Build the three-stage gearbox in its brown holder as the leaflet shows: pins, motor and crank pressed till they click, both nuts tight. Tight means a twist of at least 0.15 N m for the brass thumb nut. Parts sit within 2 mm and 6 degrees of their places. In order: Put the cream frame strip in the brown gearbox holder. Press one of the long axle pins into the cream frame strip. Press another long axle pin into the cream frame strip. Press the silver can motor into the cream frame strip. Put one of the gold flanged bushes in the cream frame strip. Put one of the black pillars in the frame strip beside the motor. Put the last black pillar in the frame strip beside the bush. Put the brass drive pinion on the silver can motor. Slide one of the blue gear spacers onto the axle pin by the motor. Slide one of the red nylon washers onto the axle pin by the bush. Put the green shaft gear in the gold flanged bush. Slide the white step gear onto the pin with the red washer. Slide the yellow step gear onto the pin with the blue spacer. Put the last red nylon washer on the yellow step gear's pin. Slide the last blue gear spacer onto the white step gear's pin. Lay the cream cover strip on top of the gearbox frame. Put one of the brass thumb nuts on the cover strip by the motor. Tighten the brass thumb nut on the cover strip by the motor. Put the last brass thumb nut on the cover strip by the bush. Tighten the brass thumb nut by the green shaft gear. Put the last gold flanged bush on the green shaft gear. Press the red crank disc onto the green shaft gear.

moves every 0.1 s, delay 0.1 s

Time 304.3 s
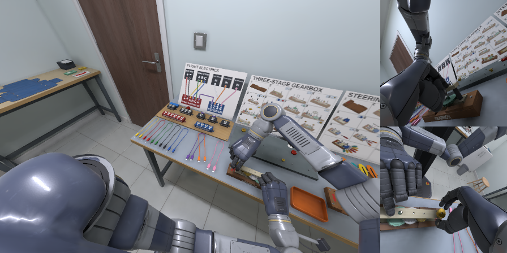C546 R553626316500600500420500440030t515524625i524569625m507569625r490540566l478539560e604584268 L577629303510554584495584447000t521456580i517452625m506457574r490460566l478462560e492631257

hold
Li502513495
Rt500502500m500499500
Rt500506500i500495500m500495500 Li502512494
Rt500506500 Li497512494
Rt500506500m500495500
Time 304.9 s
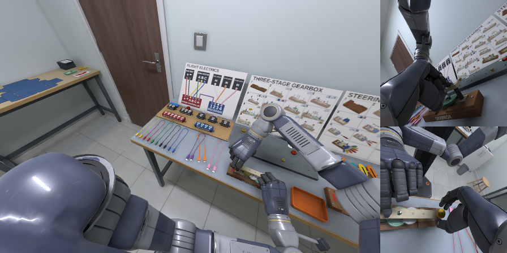C546 R553626316500600500420500440025t515527625i524567625m507567625r490540566l478539560e604584268 L577629303510554584495584447000t521456580i524453625m506457574r490460566l478462560e492631257

Rt500500499i500495500m500495500
Ri500495500m500495500
Ri500495500m500499500 Li497513494
Rt500507499i500500499m500499499 Li497512495
